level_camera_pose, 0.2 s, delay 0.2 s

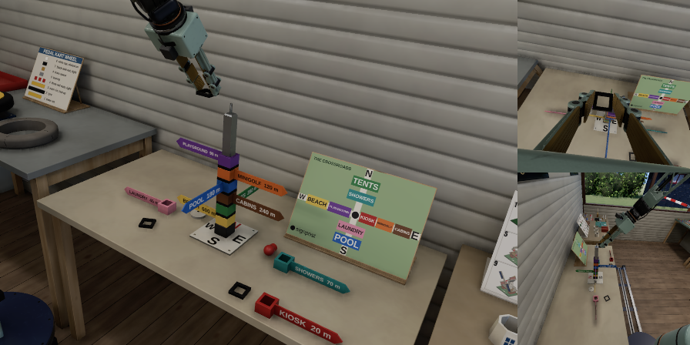R -127 319 1199, 32 77 56, 87 0 -50, 46. Camera 839, 4 44 90, 100 -8 0
R468580550532577556587500450046

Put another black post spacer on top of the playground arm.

R485579550534577554585500447034
